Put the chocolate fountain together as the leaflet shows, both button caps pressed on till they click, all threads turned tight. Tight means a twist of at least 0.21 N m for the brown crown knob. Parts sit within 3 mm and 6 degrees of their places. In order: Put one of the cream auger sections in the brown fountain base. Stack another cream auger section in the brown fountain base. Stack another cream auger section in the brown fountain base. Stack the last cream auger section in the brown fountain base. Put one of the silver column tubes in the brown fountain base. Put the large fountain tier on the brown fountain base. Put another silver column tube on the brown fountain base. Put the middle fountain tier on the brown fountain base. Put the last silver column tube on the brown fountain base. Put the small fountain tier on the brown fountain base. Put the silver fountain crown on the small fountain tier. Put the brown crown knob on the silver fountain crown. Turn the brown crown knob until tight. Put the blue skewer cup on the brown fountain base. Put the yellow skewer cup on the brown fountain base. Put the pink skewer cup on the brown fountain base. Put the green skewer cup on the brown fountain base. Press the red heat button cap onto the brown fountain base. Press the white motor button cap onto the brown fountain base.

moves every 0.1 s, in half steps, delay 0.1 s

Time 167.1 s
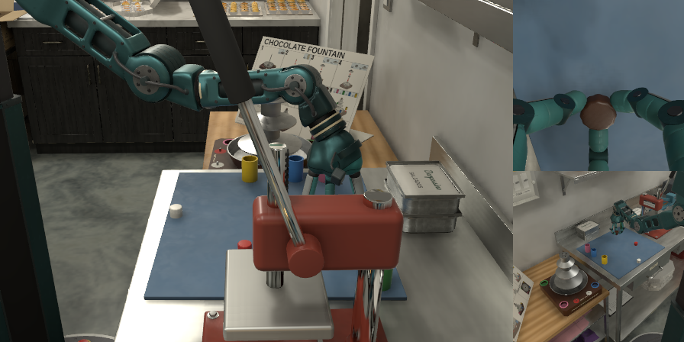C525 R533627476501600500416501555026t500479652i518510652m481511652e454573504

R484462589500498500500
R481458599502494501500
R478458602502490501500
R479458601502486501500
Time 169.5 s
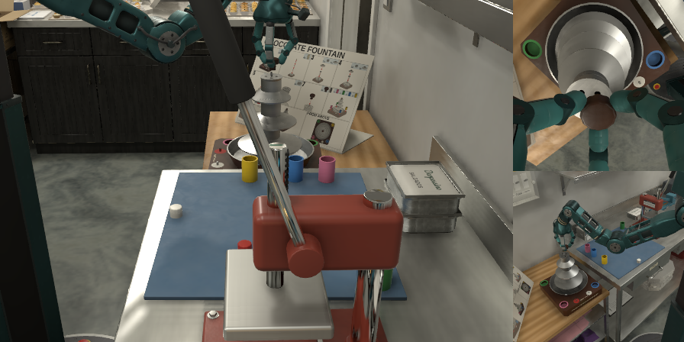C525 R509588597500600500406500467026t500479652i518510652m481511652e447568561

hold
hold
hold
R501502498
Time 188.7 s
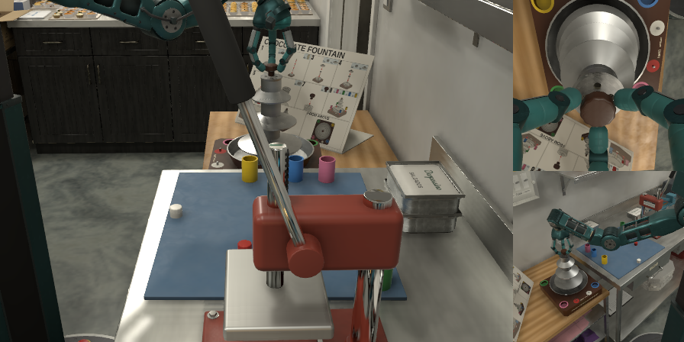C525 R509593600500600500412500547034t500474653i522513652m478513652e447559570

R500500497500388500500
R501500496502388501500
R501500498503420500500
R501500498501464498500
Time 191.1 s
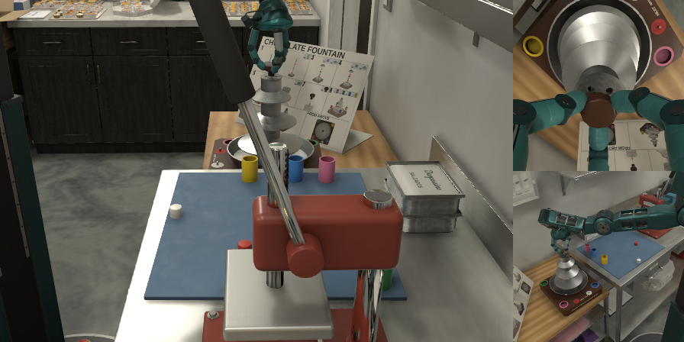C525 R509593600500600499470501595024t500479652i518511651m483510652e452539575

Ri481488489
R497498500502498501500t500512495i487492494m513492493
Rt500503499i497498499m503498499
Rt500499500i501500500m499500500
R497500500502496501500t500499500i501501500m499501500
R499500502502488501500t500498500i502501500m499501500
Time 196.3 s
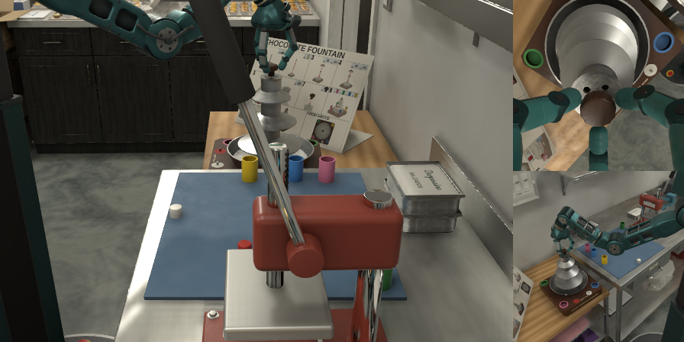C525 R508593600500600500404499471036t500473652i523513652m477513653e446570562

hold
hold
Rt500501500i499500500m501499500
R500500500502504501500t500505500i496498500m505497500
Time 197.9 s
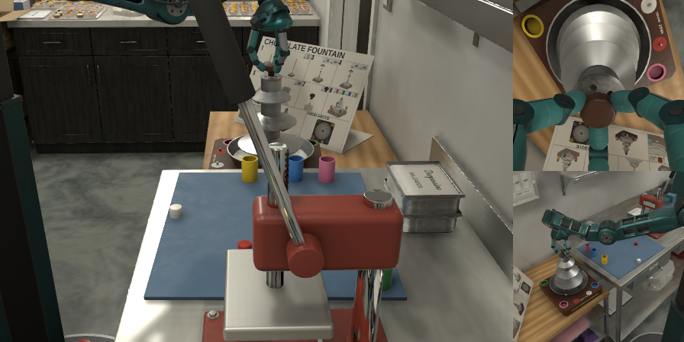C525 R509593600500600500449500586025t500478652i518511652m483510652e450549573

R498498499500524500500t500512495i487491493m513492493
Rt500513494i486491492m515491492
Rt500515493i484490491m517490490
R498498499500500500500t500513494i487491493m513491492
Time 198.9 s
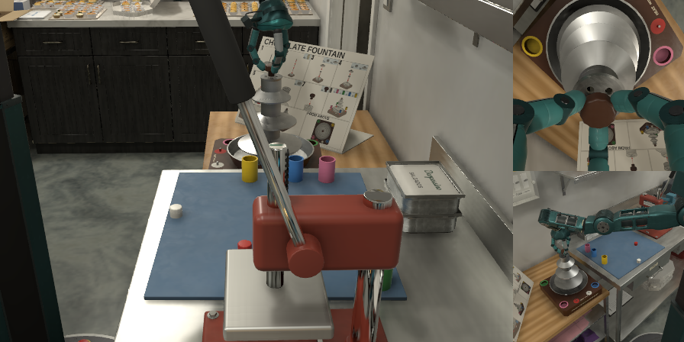C525 R509593600500600500469500595025t500478652i518511652m483510652e452538575

Rt500498500i501501500m499501500
R498500499500484500500t500498500i502501499m499501499
R500500500502458501500t500498499i502501499m498501499
R498502499500438500500i502501500
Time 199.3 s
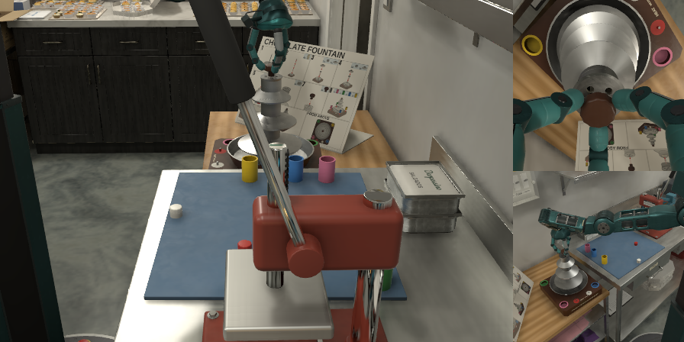C525 R509593600500600500465500594030t500476653i520512652m481511653e452541575

R498500499500426500500t500499500m498501500
R497500500500410500500m498501500
R500500500500396500500m498501500
R501502498500388500500i501501500
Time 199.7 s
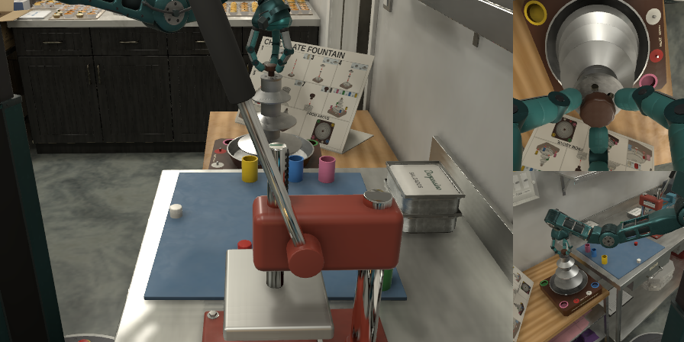C525 R509593600499600500423499563034t500474652i522513652m479512652e447557571

R500500497500388500500
R500500497501388498500
R501500498501400498500
R501500498501442498500
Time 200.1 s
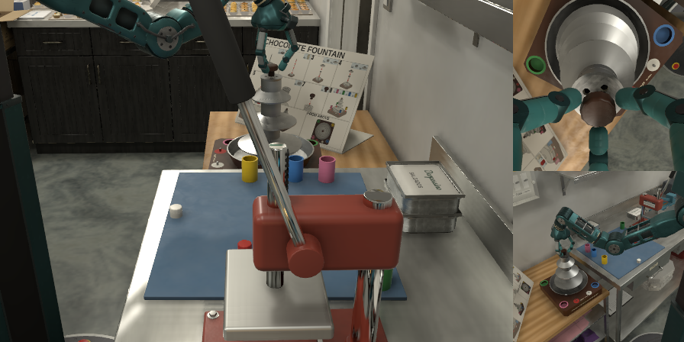C525 R508593600500600500401500488036t500474652i523513652m477513652e445568564

R501500498502480501500
R500500500
hold
Rt500504500i497498500m502499500
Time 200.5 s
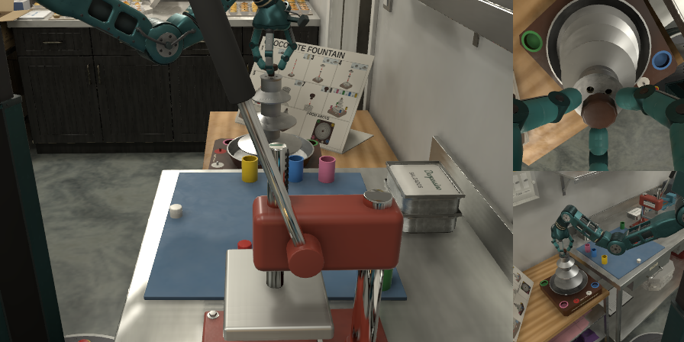C525 R509593600500600500407500462036t500474652i523513652m477513652e446570561

R498498499500502500500t500505500i496498500m503498500
hold
R500500500500502500500t500505500i496498500m503498500
R500502500500516500500t500499500i500500501m503498501
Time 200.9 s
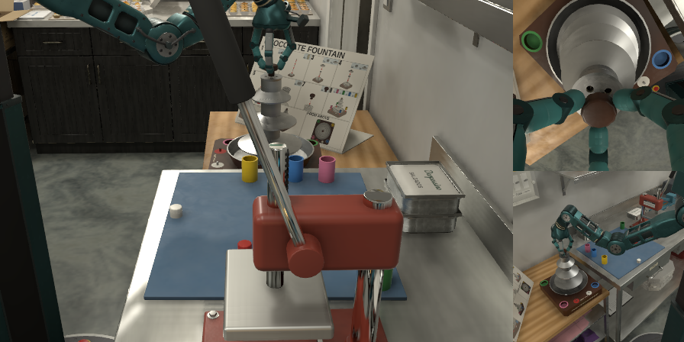C525 R509593600500600500407500463029t500477653i520512652m480512652e446570561

R499500502499556502500t500499500m503498501
R497500500499592502500t500505498i494496497m505497498
R500500500498610499500t500514494i485492492m512493493
R500500500498612499500t500520491i479488488m518489488
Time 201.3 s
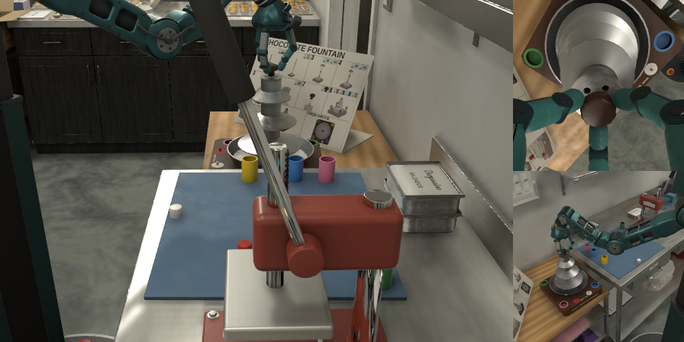C525 R508593600499600500400499498028t500476653i520512653m482510653e445567565

R500500500498612499500t500520490m519489488
R500498500498608499500t500519491i480488489m518489489
R500498500498590499500i481488489
R500498500500572500500i481488489m518489489
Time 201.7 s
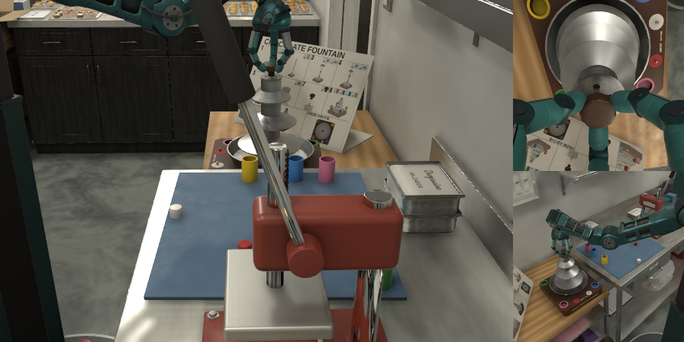C525 R509593600500600500435500576025t500478652i518510652m483510651e449551573

R500498500500564500500t500518492i482489490m517489490
R498498499500546500500t500514495i487492494m511492494
R498498499500522500500i487491494m511492494
Rt500514494i488491494m511492493
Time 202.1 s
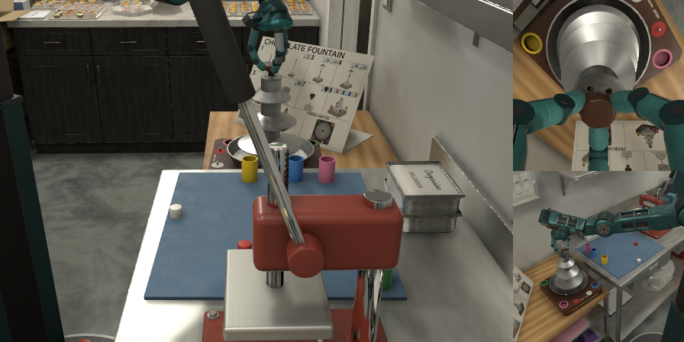C525 R509593600500600500469500595025t500478653i518510652m483510652e452538575

Ri487491493m512492493
Ri487491493m512491493
Ri488491493m512491493
Rt500509496i492494496m508494496
Rt500502499i498499499m502499499
R498500499500498500500t500499500i501500500m499500500
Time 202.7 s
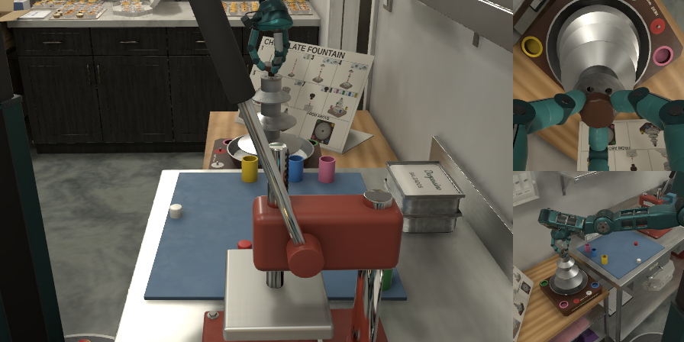C525 R509593600500600500469500595026t500478653i519511652m482510652e452538575

Rt500499500i501501500m499501500
R500500500500490500500t500498500i502501500m499501500
R500500500502466501500t500498500i502501500m498501500
R500500500500442500500t500497500i503501500m498501500
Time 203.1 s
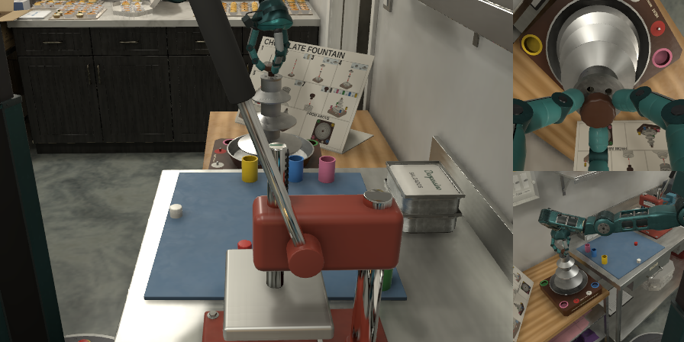C525 R509593600499600500459500591031t500475653i521512652m480511652e452543574

R498500499500432500500
R498500499500416500500m498501500
R498500499500400500500
R498500499500390500500
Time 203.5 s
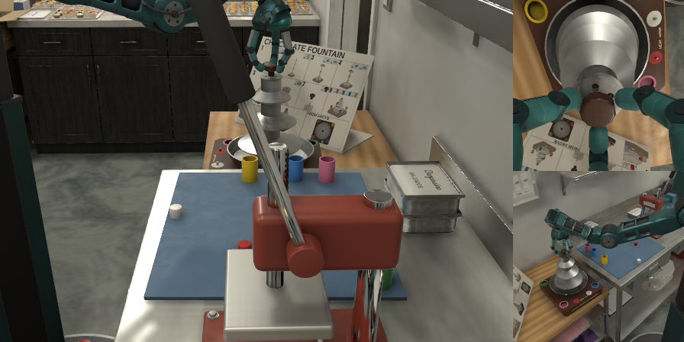C525 R509593600499600500415499552035t500473653i523513652m478513652e447560570

R501500498501386498500m499501500
R501500498503386500500
R501500498502392501500
R501500498500428500500
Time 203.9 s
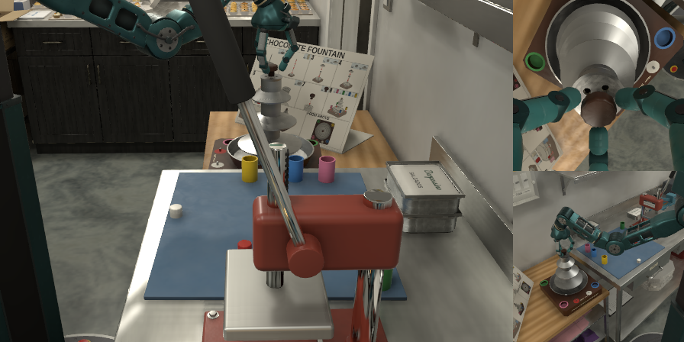C525 R509593600499600500403499475036t500473653i523513652m477513652e446569563

hold
hold
hold
Rt500506499i496498500m504498500
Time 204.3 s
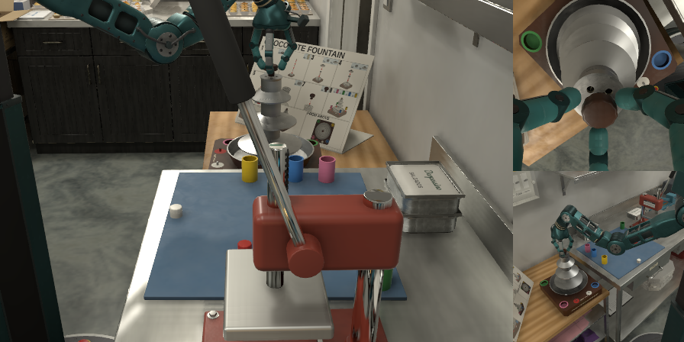C525 R509593600500600500407500463036t500473653i523513652m477513652e446570561

hold
R500500497500502500500t500506499i496498500
R500500500500510500500t500500501i501500500m504498500
R499500502500548500500t500499500m504498500
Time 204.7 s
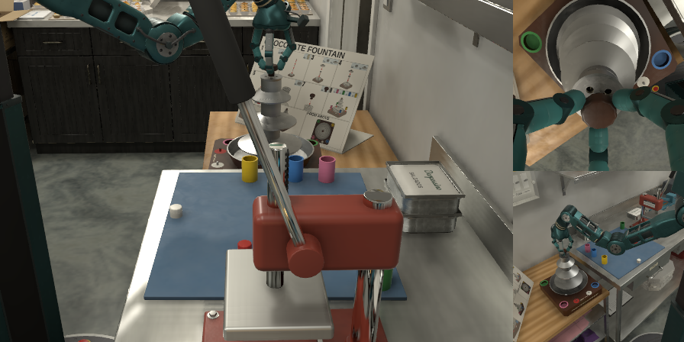C525 R509593600500600500407500464029t500478652i520512653m480511652e446570561

R497500500500586500500t500504498i495497498m504498498
R500500500500608500500t500512495i486492494m511494494
R500500500498612499500t500519492i479488489m518490490
R500498500498614499500t500519491i480488488m518489489
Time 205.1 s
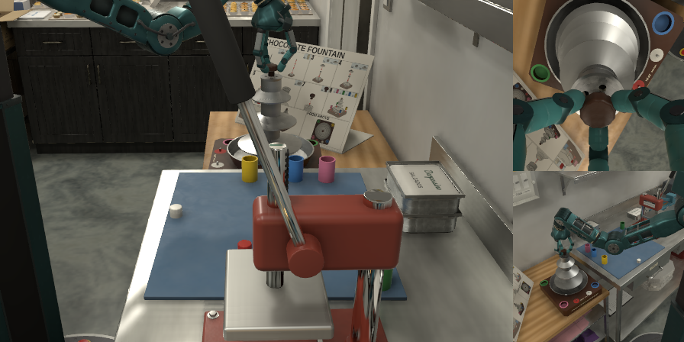C525 R509594600499600500406499534025t500478652i518511652m483510651e446564568

R500498500498610499500i480488489
R500498500499594502500i481488489
R500498500500576500500i481488489m517489490
R500498500500566500500i481488489m517489490
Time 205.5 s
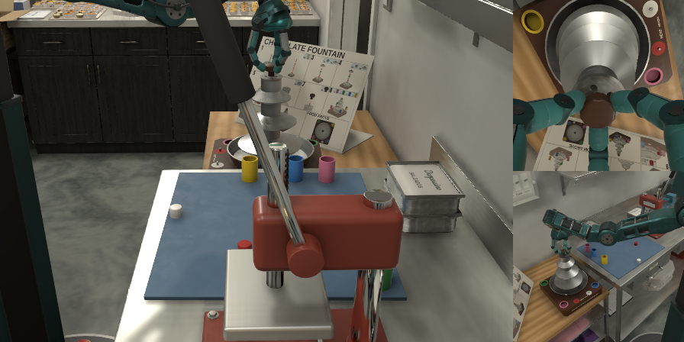C525 R509594600499600500444500583025t500478652i518510652m483510651e449552573

R498498499500550500500
R498498499500526500500
hold
Ri481488489m517489490
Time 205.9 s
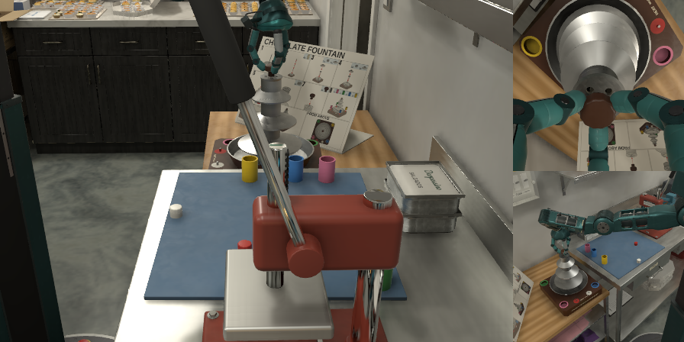C525 R509594600500600500470500595025t500478652i518510651m483510651e452539575

Ri481487489m517489490
Rt500509496i490493495m509494495
R498498499500498500500t500499500i499500500m501500500
Ri501500500m499500500
R498498499500498500500t500499500i501501500m499501500
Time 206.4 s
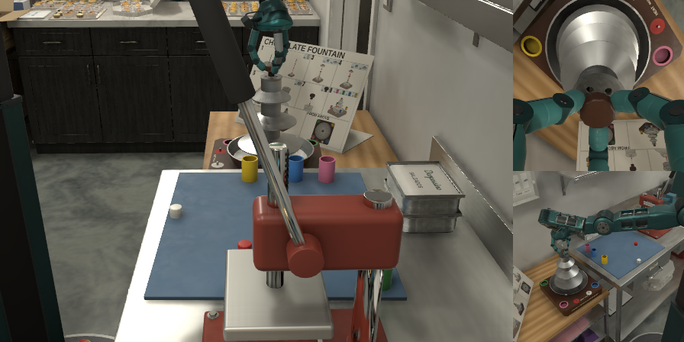C525 R509593600500600500469500595027t500477652i519511652m482510652e452539575

R498500499500484500500t500499500i502501500m499501500
R500500500500458500500t500498500m499501500
R500500500500438500500
R498500499500426500500m499501500
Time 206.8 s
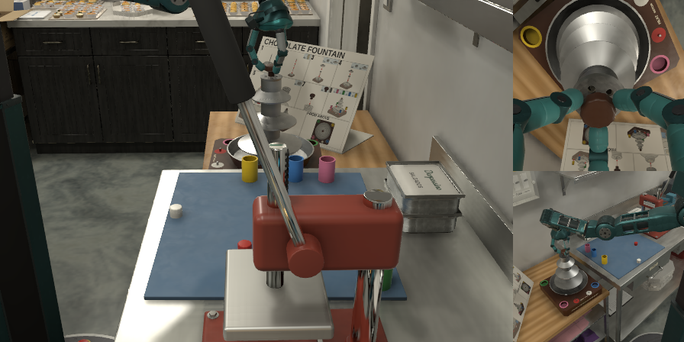C525 R509593600500600500445500584032t500475653i521512652m480511652e450549573

R498500499500410500500i501501500m498501500
R498502499500396500500i502501500m498501500
R500500497500390500500t500499500m498501500
R500500497500388500500
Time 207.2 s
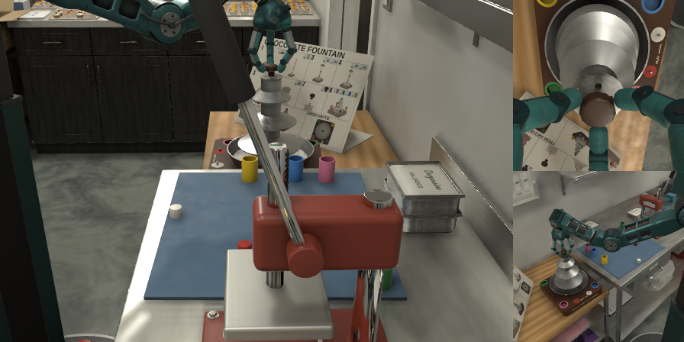C525 R508593600499600500404499528034t500474653i522513652m478512652e446564568

R501500498500388500500
R501500498501400498500
R501498498503440500500
R500500500m499500500
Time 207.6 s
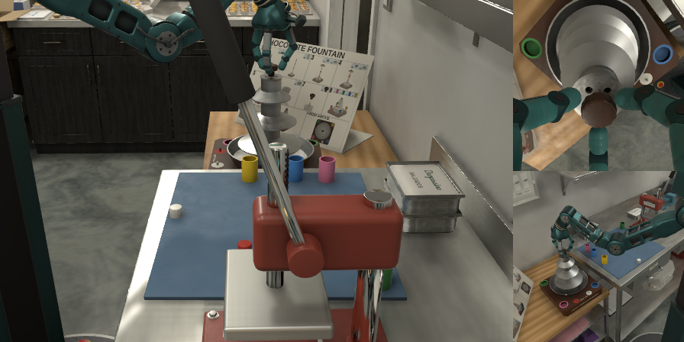C525 R509593600500600500406500466036t500473653i523513652m478513652e445569562

hold
R500500500
Rt500504500i497498500m503499500
Rt500505500i496498500
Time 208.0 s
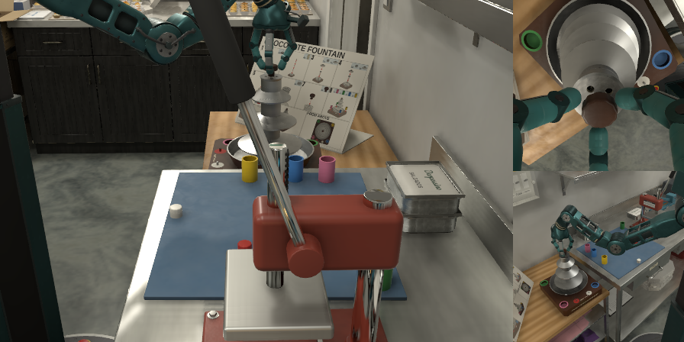C525 R509593600500600500407500463035t500474653i522513652m477513652e446570561

R498500499500502500500t500505500m503498500
Rt500505500i496498500m503498500
R499500502500516500500t500501500i501500500m503498501
R499500502499556502500m503498501
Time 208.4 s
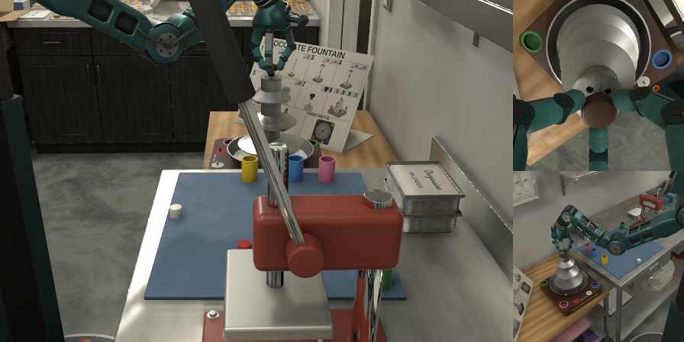C525 R509593600500600500406500467028t500478653i520512653m481511652e446570562

R499500502499592502500t500504498i496498498m502499499
R500500500498610499500t500511496i488493495m509495495
R500500500498612499500t500517493i481489491m515491491
R498500499498614499500t500520491i478487488m520489488
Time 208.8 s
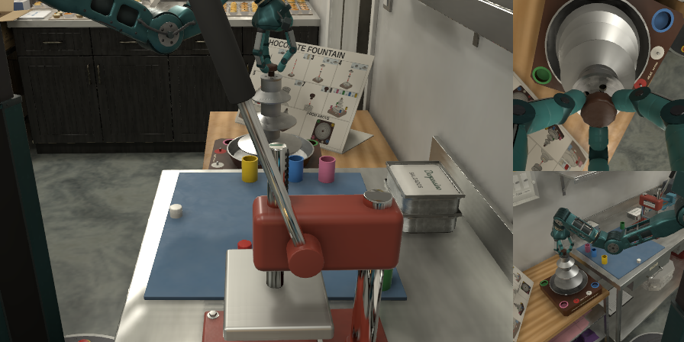C525 R509593600499600501407499538026t500478653i519511652m483510652e446563568

R498500499498608499500
R498498499497590500500
R497498500499572502500i480488489
R499498502500564500500i480488489m518489489
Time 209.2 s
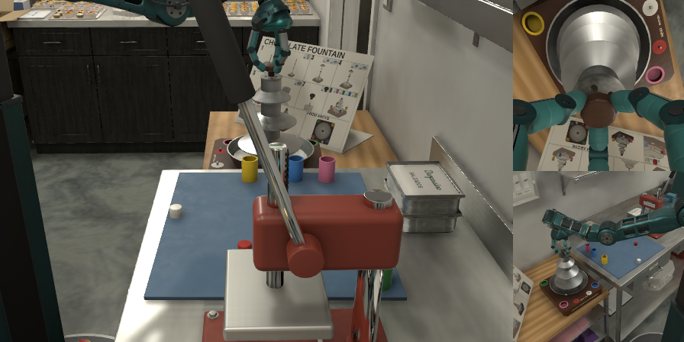C525 R509594600500600500450500587025t500479653i518511652m483510651e450547574

R498498499500546500500
R497498500500522500500t500518491i480488489m517489490
R497498500i481488490m517489490
Rt500519491i480487489m518488489
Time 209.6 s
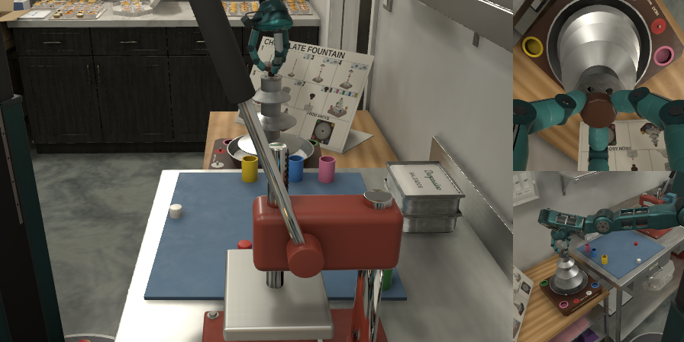C525 R509594600500600499470501595025t500479653i518511652m483510651e453537575

Rt500517492i482488490m516489490
Rt500508497i491495496m508495496
R497498500502498501500t500499500i500500501m500500501
R497500500502496501500t500499500i501500500m499500500
R497500500500494500500t500499500i501501500m499501500
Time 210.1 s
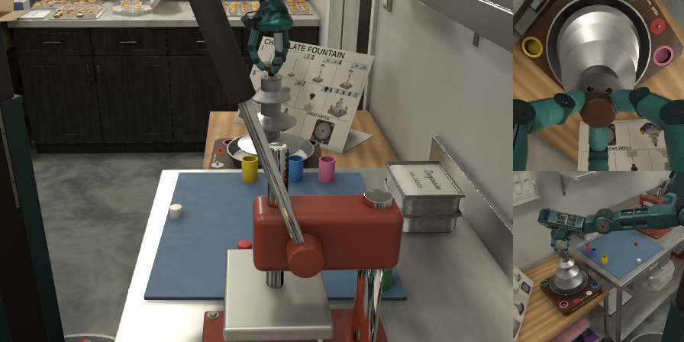C525 R509593600500600500469500595028t500477653i520511653m482511652e453538575

R497500500500478500500t500498499i502501499m498501499
R500500500500454500500t500497499i503502499m498501499
R500502500500436500500i502501500
R500500500500424500500t500498500
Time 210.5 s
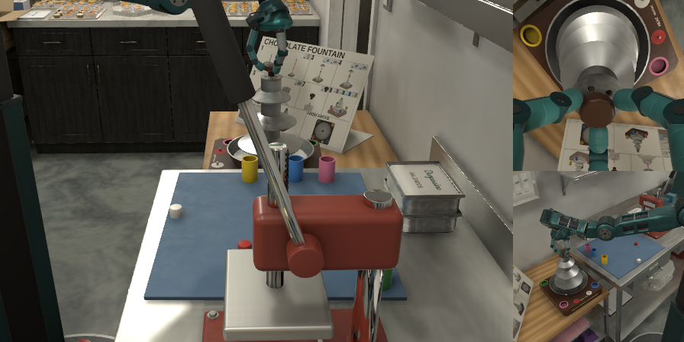C525 R509593600499600500444500583033t500474652i522513652m480512651e450550573

R498500499502406501500m498501500
R500500497502394501500i501500500m498501501
R500500497501388498500
R501500498501388498500
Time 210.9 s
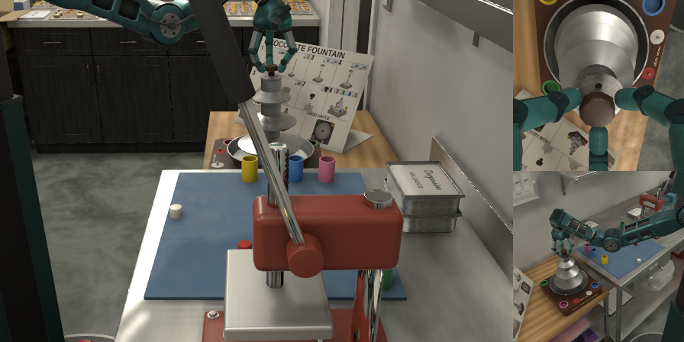C525 R509593600499600500406499534035t500473652i522513652m478513652e446561569

R500500497501388498500
R501500498501408498500
R501500498500450500500
hold
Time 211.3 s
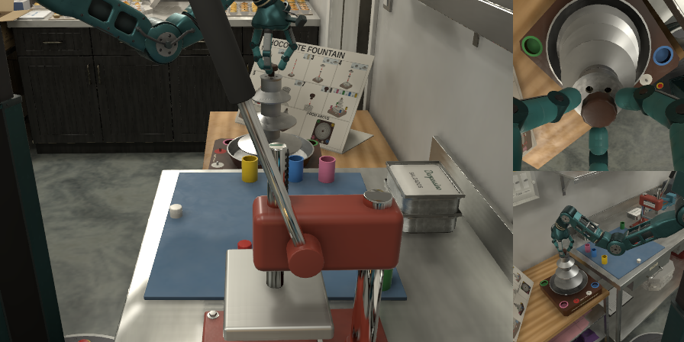C525 R509593600500600500406500465036t500473652i523513652m477513652e445570562

hold
hold
Rt500505500i497498500m504498500
hold
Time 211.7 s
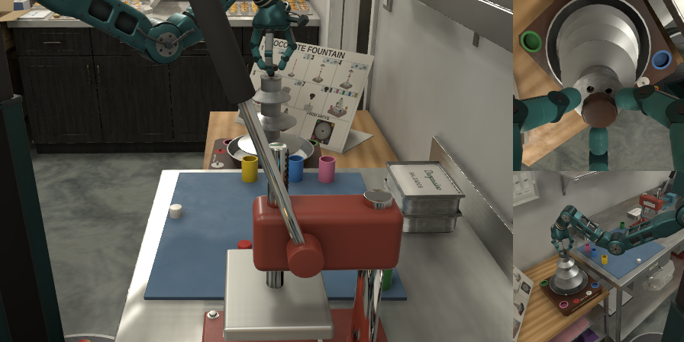C525 R509593600500600500407500463035t500474652i522513652m478513652e446570561

R500500500500502500500t500505500i497498500m504498500
R500500500500510500500t500505500i496498500m504498500
R500500500500548500500t500500499i501500500m504498500
R498500499500586500500t500504498i496498498m504498498
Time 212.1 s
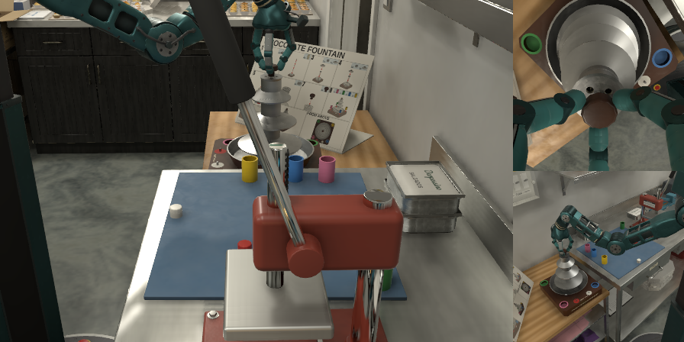C525 R509593600500600500405500469028t500478653i520512653m481511653e446570562

R498500499500608500500t500510495i488493494m512493493
R500500500498612499500t500517493i481489490m519489489
R500500500498614499500t500519491i480488489m520488488
R500498500498610499500t500518492
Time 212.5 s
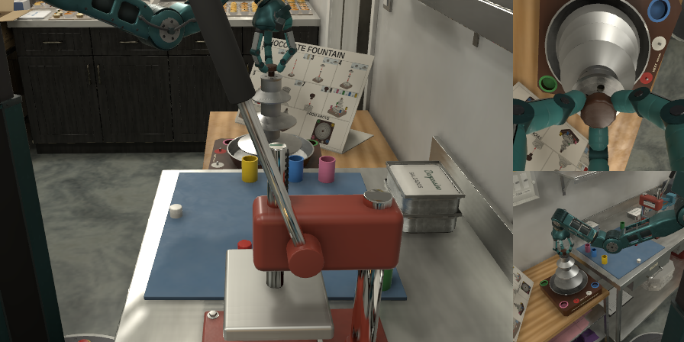C525 R509594600500600500415500552025t500479652i518511651m483510652e447560570

R498498499500592500500m519489489
R498498499500574500500
R499498502500566500500
R497498500499552502500t500516493i483490491m517490490
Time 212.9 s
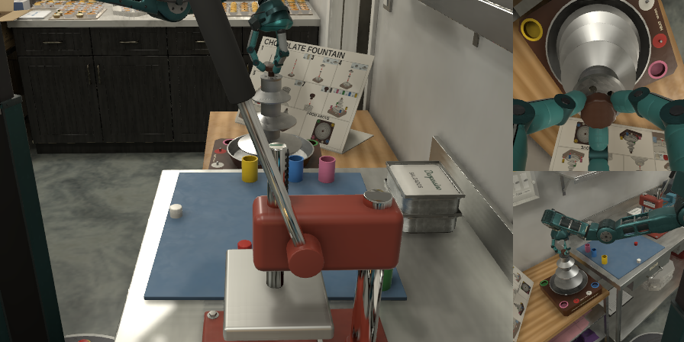C525 R509594600500600500453500588025t500479652i518511651m483510652e450549573

R497498500500526500500t500513494i486491493m514492492
Ri486491493
R497498500500500500500t500515493i484490492m516490491
Rt500514494i486491493m514491492
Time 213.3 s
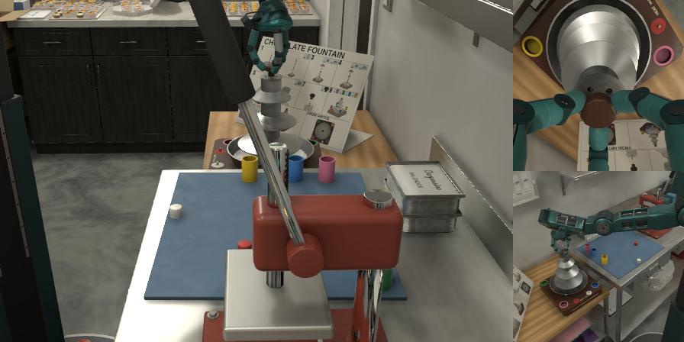C525 R509594600500600500469500595025t500479652i518511651m483510652e452539575

Rt500515493i484490491m516490491
Rt500517492i482489490m518489489
Rt500510496i490493495m510494495
Rt500501500i499499500m501499500
R497498500502498501500t500499500i501500500m499500500
R497500500502496501500t500498500i501501500m499501500
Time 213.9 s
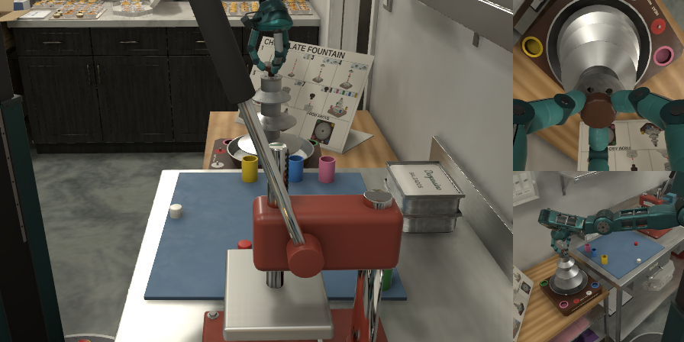C525 R509593600500600500469500595027t500478653i519511652m482511652e452538575

R500500500500484500500t500498499i502501499m499501499
R500500500500460500500i502501500m498501500
R498500499500442500500t500498500i502501500m498501500
R498502499500430500500m498501500
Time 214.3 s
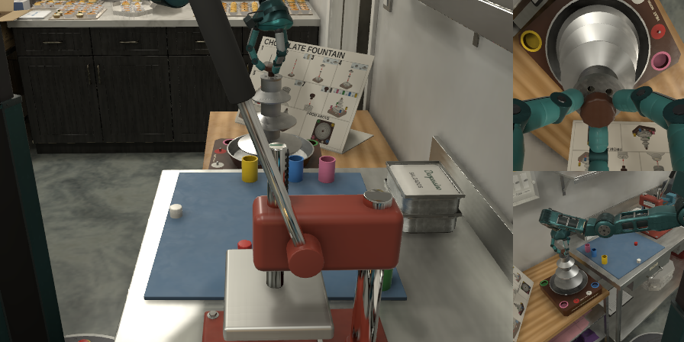C525 R509593600499600500452500588031t500475652i521512651m480512652e450549573

R500502500500412500500m498501500
R500500500500396500500
R500500497501388498500i501501501
R500500497501388498500
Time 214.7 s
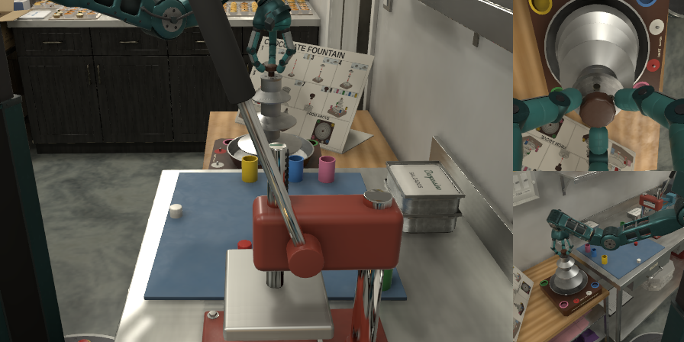C525 R509594600499600500413499549034t500474652i522513652m478513652e446560570

R500500497500388500500m499501500
R501500498500398500500
R501500498501436498500
Rt500499500
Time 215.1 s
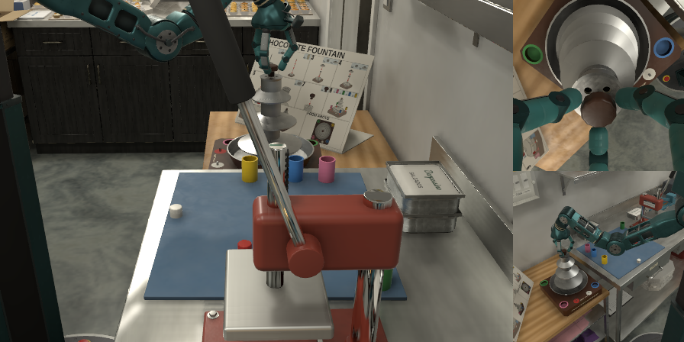C525 R509593600500600499404500473036t500474652i523513653m477513652e445569563

R500500500502496501500
hold
hold
R500498500500502500500t500503500i497498500m502499500
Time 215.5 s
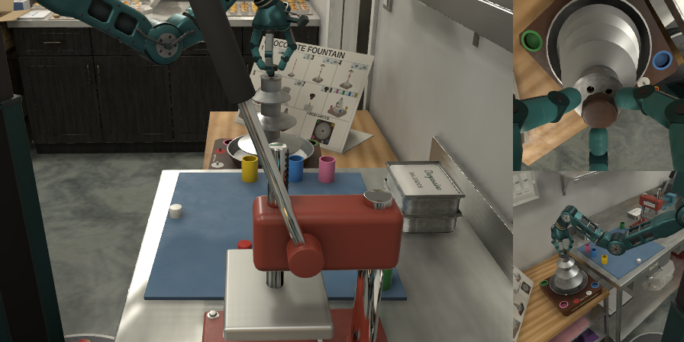C525 R509594600500600500407500462037t500473652i523513653m477513652e446570561

Rt500505500i495497500m503498500
R498500499500504500500t500505500
R498500499500510500500t500505500i498499500m504498500
R500500500499546502500t500501500i500500499m504498500
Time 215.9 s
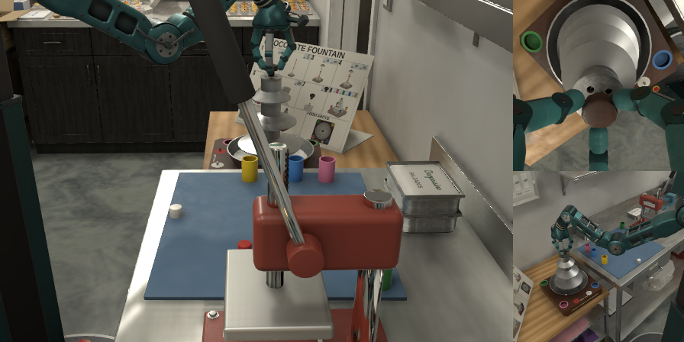C525 R509593600500600500407500464030t500477652i520512653m479512652e446570561

R499500502499586502500
R499502502500608500500t500504498i495497498m502499499
R499500502498614499500t500511496i487492495m510494495
R500500500497614500500t500518492i479488489m517490490
